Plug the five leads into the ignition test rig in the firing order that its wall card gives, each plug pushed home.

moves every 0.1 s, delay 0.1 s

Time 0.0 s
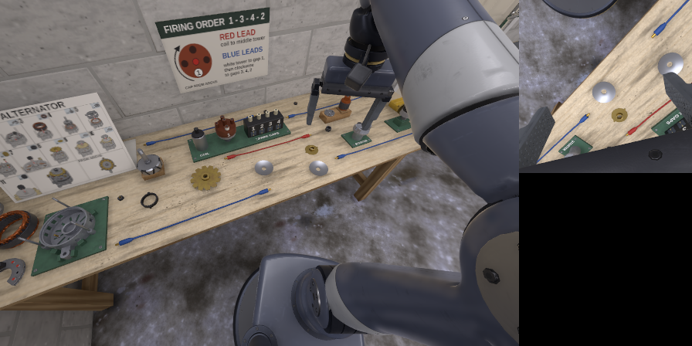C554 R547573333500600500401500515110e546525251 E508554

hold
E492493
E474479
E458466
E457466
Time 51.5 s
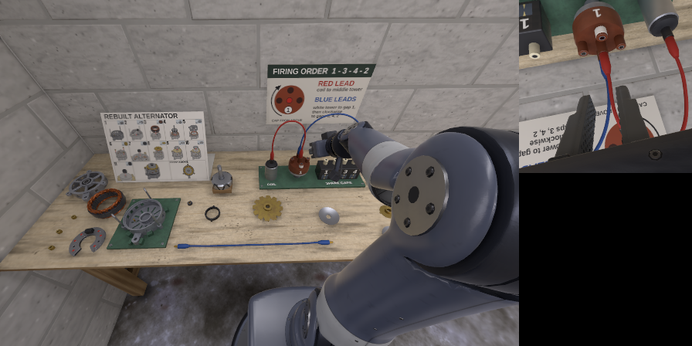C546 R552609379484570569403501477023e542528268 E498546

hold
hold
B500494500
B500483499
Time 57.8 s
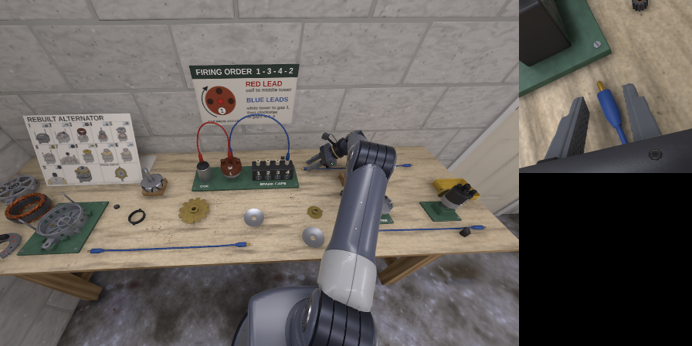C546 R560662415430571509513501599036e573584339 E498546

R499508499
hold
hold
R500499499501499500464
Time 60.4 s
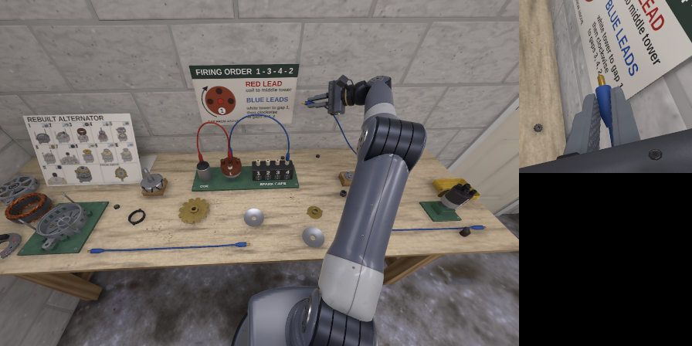C546 R550583431421538549500420560014e565557324 E498546

R479458483511498499500
R474472468502498498500
R470484456495499496500
R467493447492499495500
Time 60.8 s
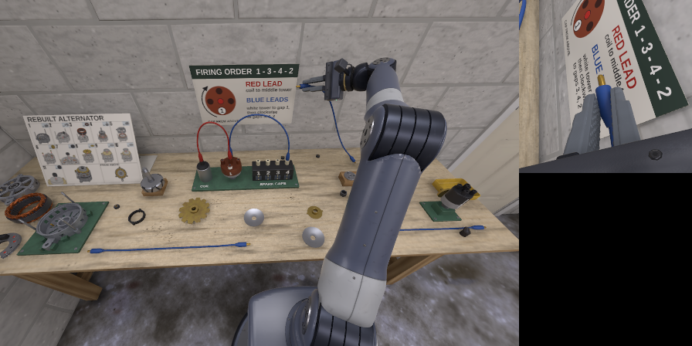C546 R539570419421537550496417555014e558544310 E498546

R465498441491498494500
R466500440491497493500
R465500440492496492500
R465499440494496492500
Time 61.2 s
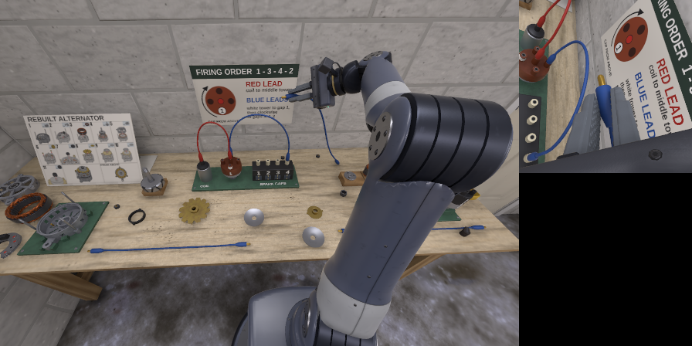C546 R524570393424550542486425564014e547532288 E498546

R465499440496495492500
R465499440498494491500
R465499439499493491500
R465498439500491491500
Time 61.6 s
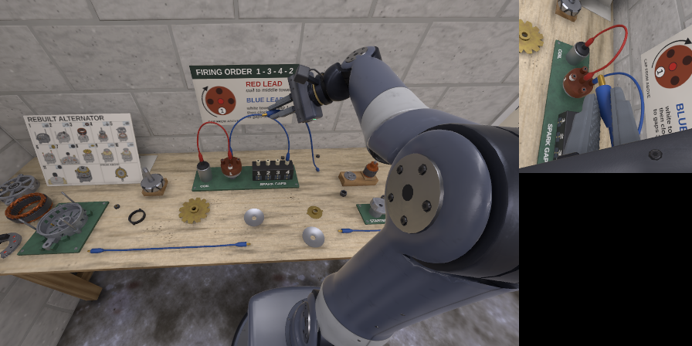C546 R508570366428561534471430565014e541528263 E498546

R465498440502490491500
R465499442503489492500
R465501445504487491500
R467507459504487488500
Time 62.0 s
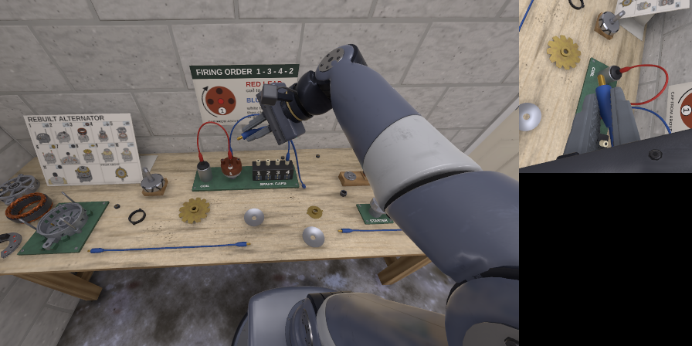C546 R493570341432569526452432555014e543529243 E498546

R470514475503488485500
R473523498504491481500
R476531518506494477500
R479538535509498474500
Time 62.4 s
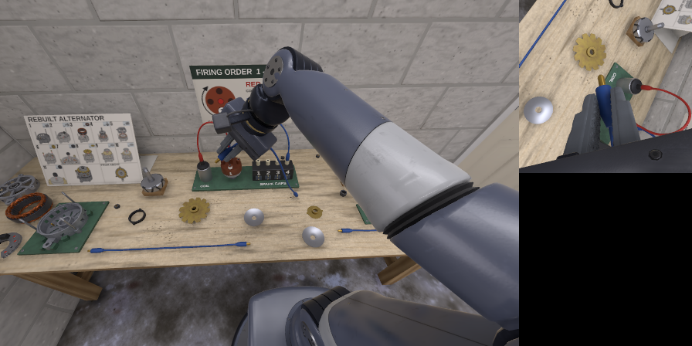C546 R481580338452585523427447542014e547528250 E498546

R482542547512500473500
R483543552515500473500
R483543554518499474500
R482541553520497475500
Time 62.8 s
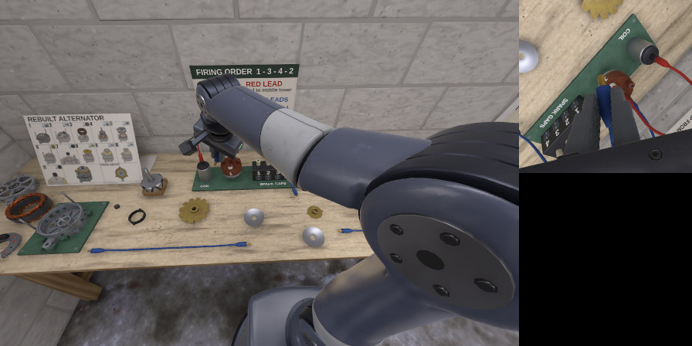C546 R473598360488590541410473533014e532529272 E498546

R483540553520496477500
R484537551519495480500
R488533547516494485500
R492529542512495489500
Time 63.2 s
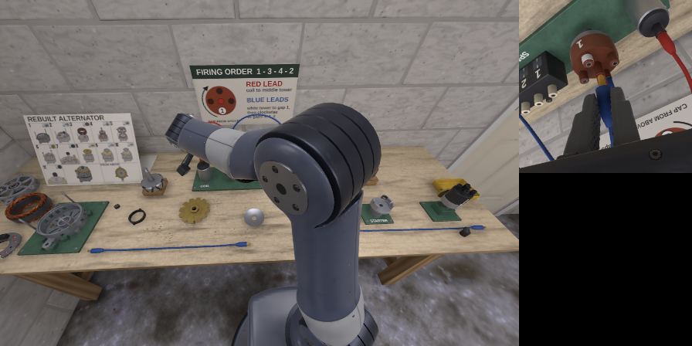C546 R466615382509576564402495521014e514536289 E498546

R497525537508496493500
R502519529505498497500
R505514521502499499500
R505508514
